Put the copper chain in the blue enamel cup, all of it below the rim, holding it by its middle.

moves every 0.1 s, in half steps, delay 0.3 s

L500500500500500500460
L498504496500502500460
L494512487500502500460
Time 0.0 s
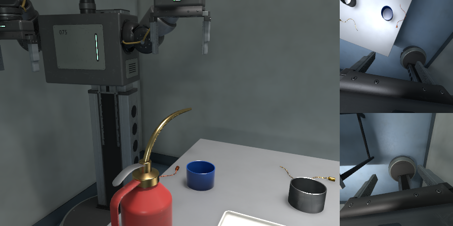C515 R394521445500600500404500526110e359425498 L506509422500600500404500527110e532432480

L487526472500504500460
L482540459500506500460
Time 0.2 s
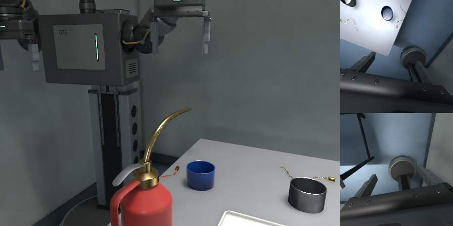C515 R394521445500600500404500526110e359425498 L506509422500600500404500527108e532432480

L475556444500508500460
L471570432500508500460
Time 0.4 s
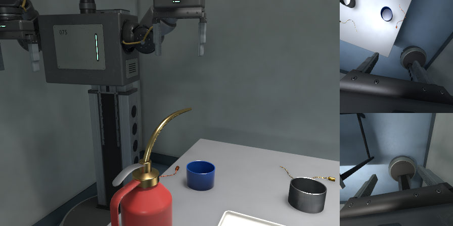C515 R394521445500600500404500526110e359425498 L505511420500600500404500528079e531433478

L470582427500508500460e474552417
L470588427500508500460e474560417
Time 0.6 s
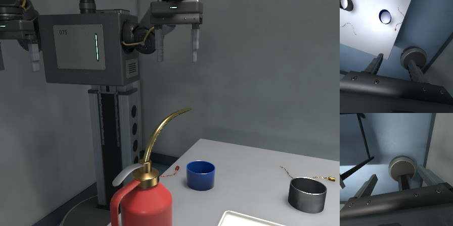C515 R394521445500600500404500526110e359425498 L503515415500600500405500530070e528434473

L470592429497510501464
L472596433497510501500
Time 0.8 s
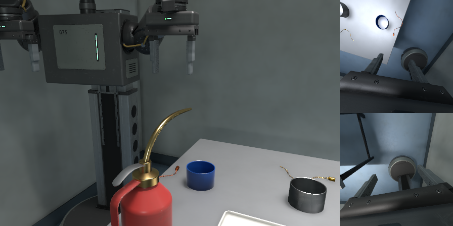C515 R394521445500600500404500526110e359424498 L500523409500600501405500533064e525438465

L474598442497508501500
L477602448500508500500
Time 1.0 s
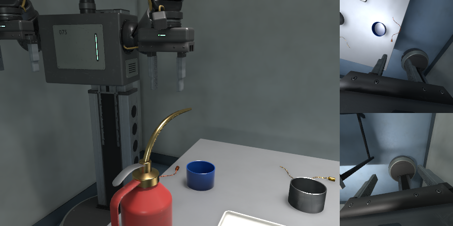C515 R394521445500600500404500526110e359424498 L497532402500600501406500535036e522444457

L483598460500508500500
L489588473497508501500
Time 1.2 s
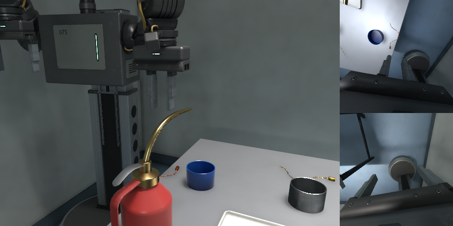C515 R394521445500600500404500526110e359424498 L495541396500600500408500538028e518449451

L493570486497508501500
L497546493
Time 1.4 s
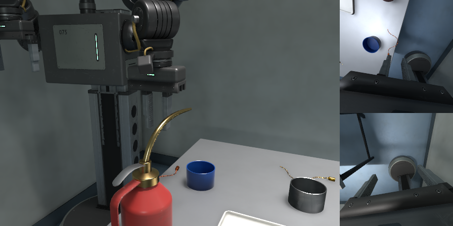C515 R394521445500600500404500526110e359424498 L493550392500600501409500541028e515455445

L499526497500504500500
L500512500
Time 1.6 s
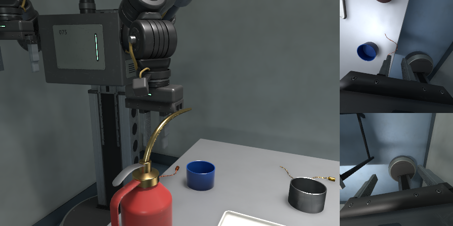C515 R394521445500600500404500526110e359424498 L492558390500600500410500543028e514460443

L500506500
hold
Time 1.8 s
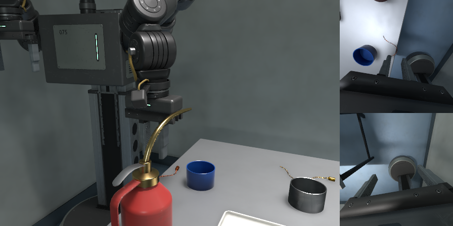C515 R394521445500600500404500526110e359424498 L492561390500600500410500544028e514461442

hold
hold
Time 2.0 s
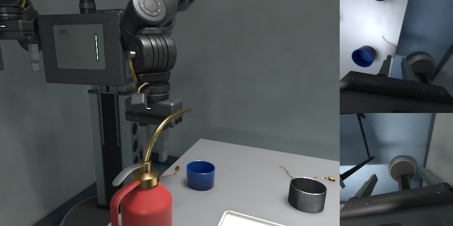C515 R394521445500600500404500526110e359424498 L492561390500600500410500545028e514462441

L500516500
L498536499
L500548500
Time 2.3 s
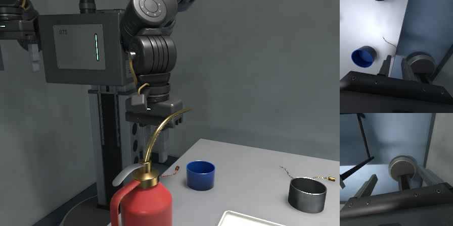C515 R394521445500600500404500526110e359424498 L492562390500600500410500544028e514462441

L500546500
L500538500
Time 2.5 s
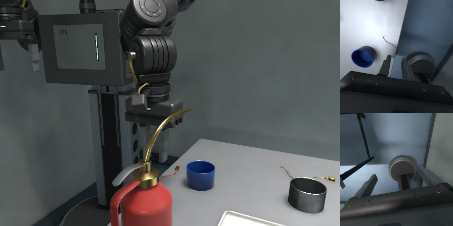C515 R394521445500600500404500526110e359424498 L492563390500600500410500544028e513464441

L499530502
L500522500
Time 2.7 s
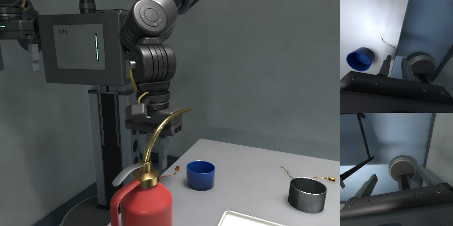C515 R394521445500600500404500526110e359424498 L492568389500600501410500544028e513466439

L500516500
hold
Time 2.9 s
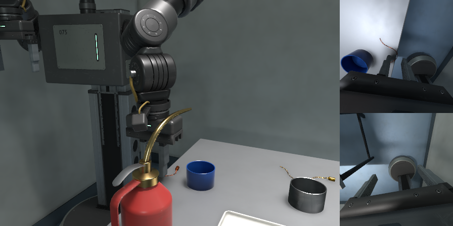C515 R394521445500600500404500526110e359424498 L492572389500600501410500544028e513468439

hold
hold
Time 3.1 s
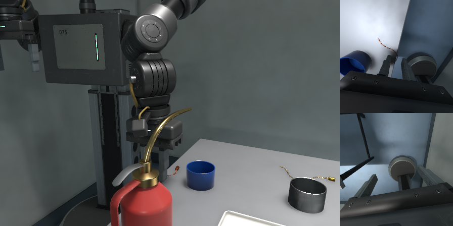C515 R394521445500600500404500526110e359424498 L492574389500600500410500544028e513469438

L500504500500500500471
hold
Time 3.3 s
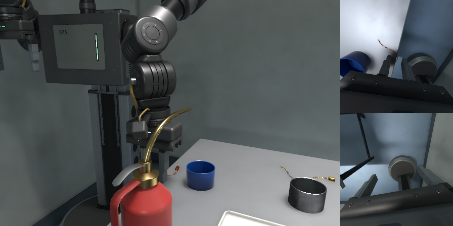C515 R394521445500600500404500526110e359424498 L492574389500600500410500544029e513469438

hold
L499504502
hold
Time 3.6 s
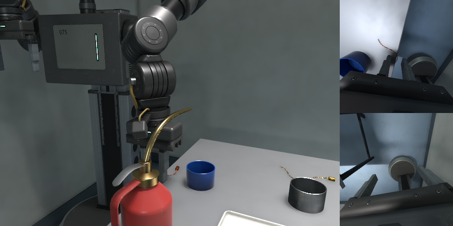C515 R394521445500600500404500526110e359425498 L492574389501600499410501544024e513469438

hold
hold
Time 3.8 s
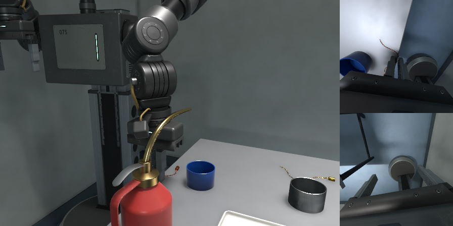C515 R394521445500600500404500526110e359424498 L492574389500600500410500544001e513469438

hold
L502490501
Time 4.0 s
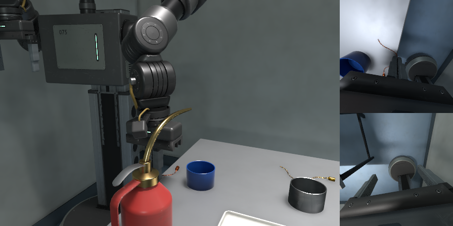C515 R394521445500600500404500526110e359425498 L492574389500600500410501544001e513469438

L502474501
L500452500
L499438502
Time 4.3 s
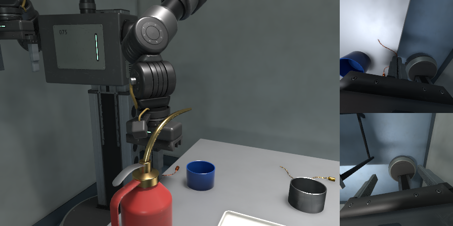C515 R394521445500600500404500526110e359425498 L492574389500600500410500544001e513469438

L497440501499500502500
L498450499496500502500
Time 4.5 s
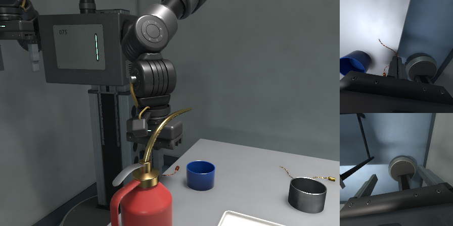C515 R394521445500600500404500526110e359425498 L492571389500600500410500544001e514467440

L499460497493500503500
L499462497492500504500
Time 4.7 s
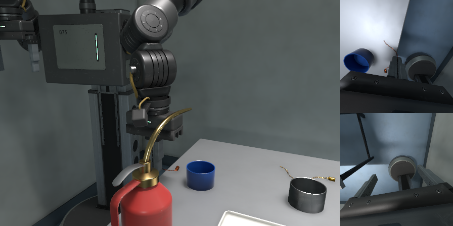C515 R394521445500600500404500526110e359425498 L492565390500600500410500544001e514463441

L499460497492500504500
L502450497491500506500
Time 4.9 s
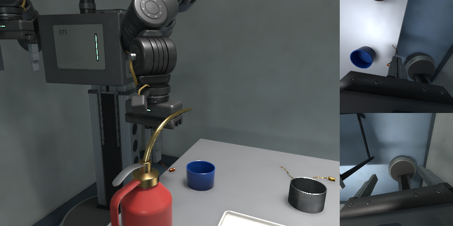C515 R394521445500600500404500526110e359425498 L492561389499600498410500544001e515461443

L515438496491500503500
L533432493491500503500
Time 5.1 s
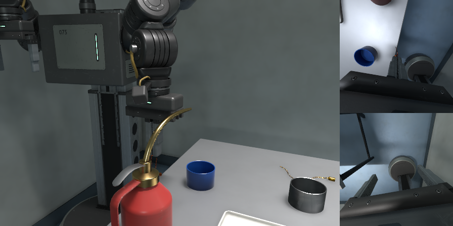C515 R394521445500600500404500526110e359425498 L492557389498600496410500544001e517459445

L561442488491500503500
L583460484491500506500
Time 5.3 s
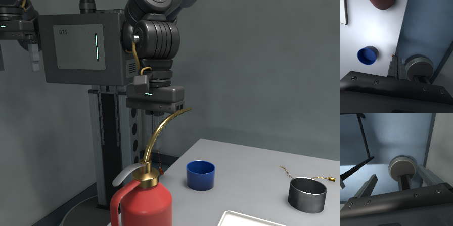C515 R394521445500600500404500526110e359425498 L492552389496600493410500544001e520456448

L589484482492500504500
L583496484495500504500
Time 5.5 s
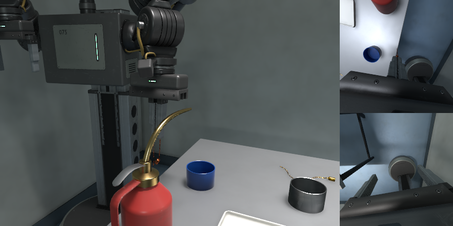C515 R394521445500600500404500526110e359424498 L496546388495599489410500544001e523453451

L564502487497500501500
L543500493
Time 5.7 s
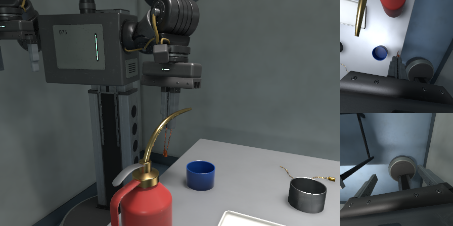C515 R394521445500600500404500526110e359425498 L504542386493599487410500544001e528454454

L521500497
hold
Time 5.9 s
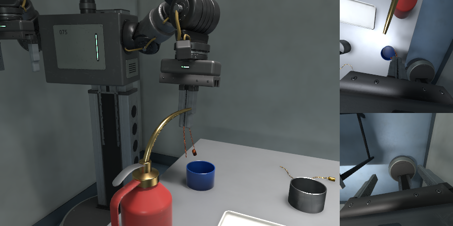C515 R394521445500600500404500526110e359425498 L512542385492599485410499545001e531455455

hold
hold
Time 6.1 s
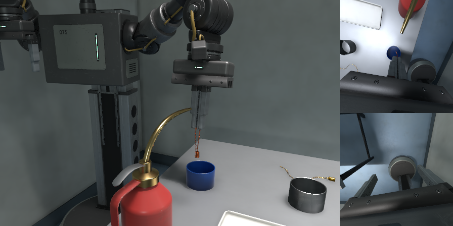C515 R394521445500600500404500526110e359424498 L515542384492599485410500545001e531455456

hold
L500510500
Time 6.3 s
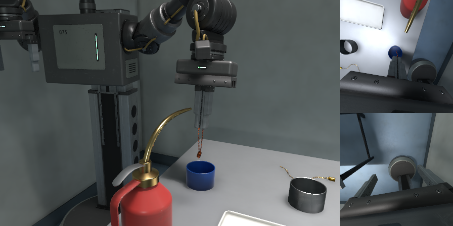C515 R394521445500600500404500526110e359424498 L516542384492599485410500545001e531455455

L500524500
L500544500
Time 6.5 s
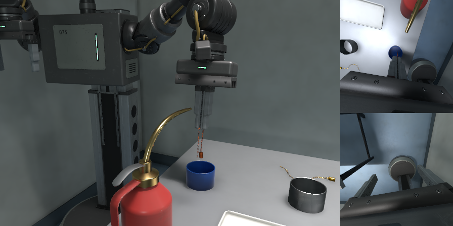C515 R394521445500600500404500526110e359424498 L516542384492599485410500544001e531455455

L500558500
L500568500
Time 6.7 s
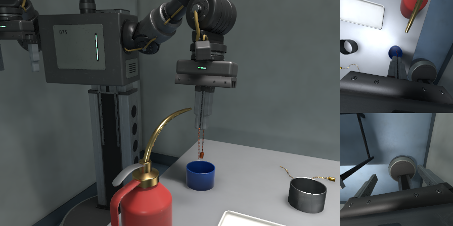C515 R394521445500600500404500526110e359424498 L516543384493599485410500544001e531456455

L500568500
L499566502
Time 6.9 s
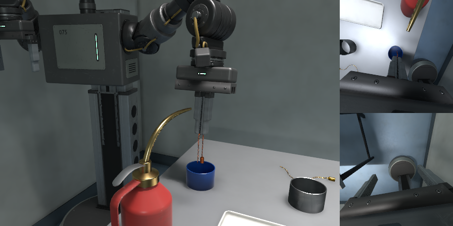C515 R394521445500600500404500526110e359424498 L516548384493599485410500545001e532459454

L499562502
L499552502
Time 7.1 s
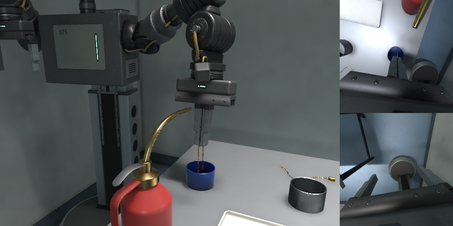C515 R394521445500600500404500526110e359424498 L516555384493599485410500544001e532463452

L500538500
L500522500
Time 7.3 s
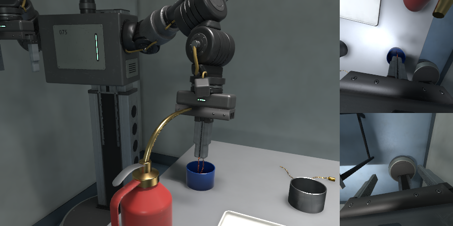C515 R394521445500600500404500526110e359424498 L516561384493599485410500544001e533466451

hold
hold
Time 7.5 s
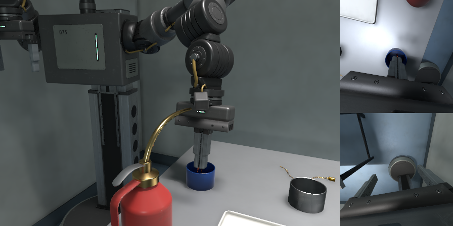C515 R394521445500600500404500526110e359424498 L516566384493599485410500544001e533468450

hold
hold
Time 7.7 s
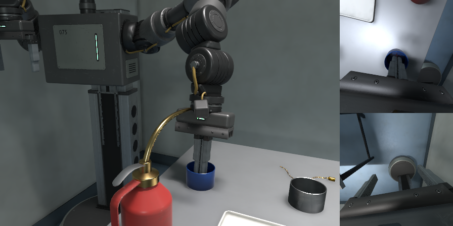C515 R394521445500600500404500526110e359424498 L516568384493599485410500545001e533469450

hold
L499500502500500500512
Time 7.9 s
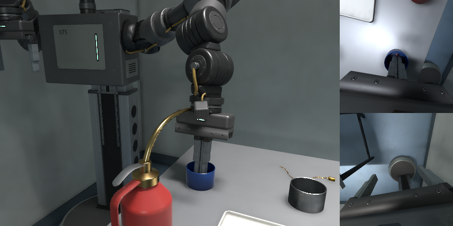C515 R394521445500600500404500526110e359424498 L516568384493599485410500544001e533469450

hold
hold
hold
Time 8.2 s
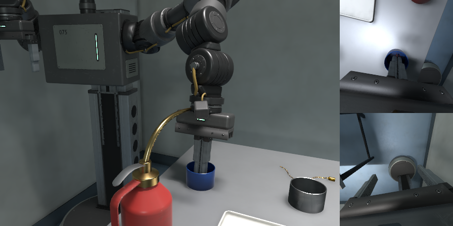C515 R394521445500600500404500526110e359424498 L516568384493599485410500544004e533469450

L500498500
L500486500
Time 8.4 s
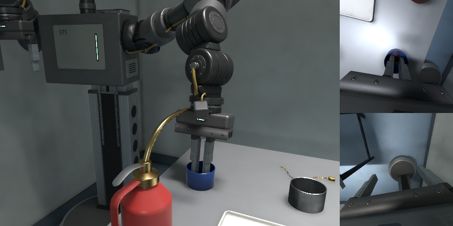C515 R394521445500600500404500526110e359424498 L516568384493599485410500544013e533469450

L500466500
L498438499
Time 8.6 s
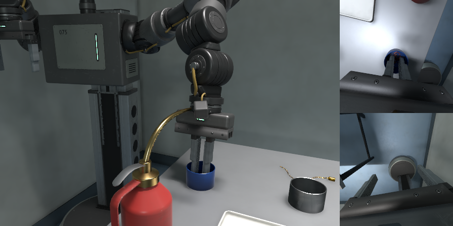C515 R394521445500600500404500526110e359424498 L516568384493599485410500544013e533469450

L498414499
L499396502
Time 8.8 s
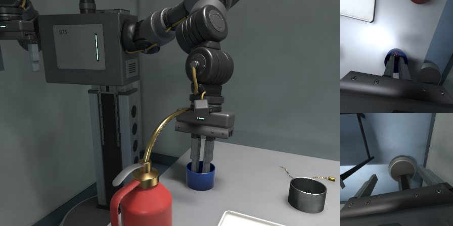C515 R394521445500600500404500526110e359425498 L516565384493599485410500544013e533467450

L499392502500500500540
L499406502500500500540
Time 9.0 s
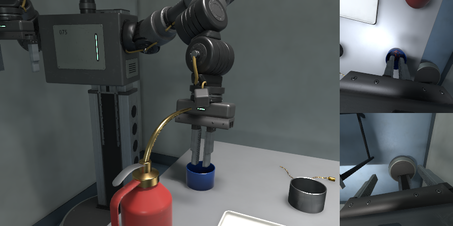C515 R394521445500600500404500526110e359425498 L516558384492599485410500544013e533463452

L500428500500500500540
L500458500500500500531
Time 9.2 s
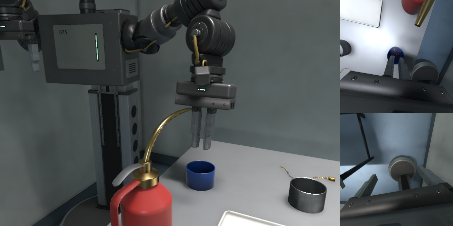C515 R394521445500600500404500526110e359425498 L516548384492598484410500545014e532458455

hold
L500496500
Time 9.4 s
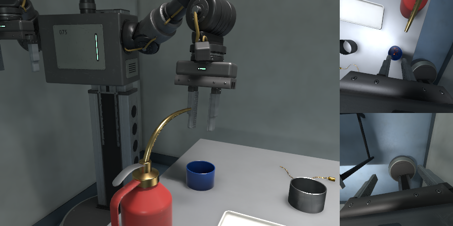C515 R394521445500600500404500526110e359425498 L516540385492598484410500544043e531454456

hold
hold
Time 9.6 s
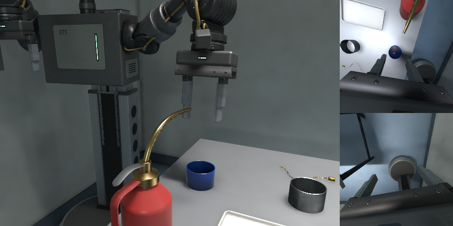C515 R394521445500600500404500526110e359425498 L516538384492598484410500544060e531453457

hold
hold
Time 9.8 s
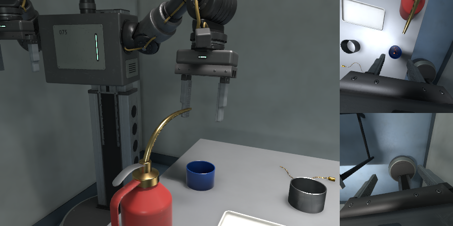C515 R394521445500600500404500526110e359425498 L516538384492598484410500544060e531453457

hold
hold
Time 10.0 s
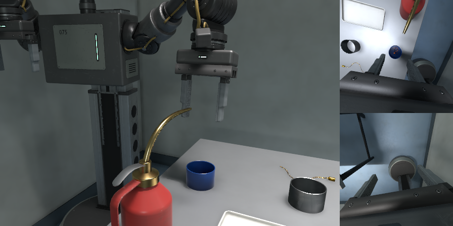C515 R394521445500600500404500526110e359424498 L516538384492598484410500544060e531453457

hold
hold
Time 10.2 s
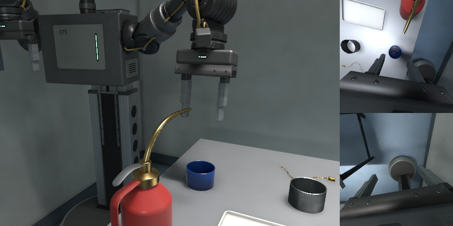C515 R394521445500600500404500526110e359424498 L516538384492598484410500544060e531453457

hold
hold
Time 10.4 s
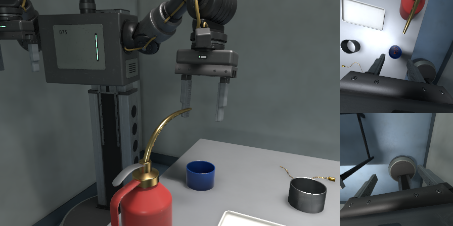C515 R394521445500600500404500526110e359424498 L516538384492598484410500544060e531453457

done
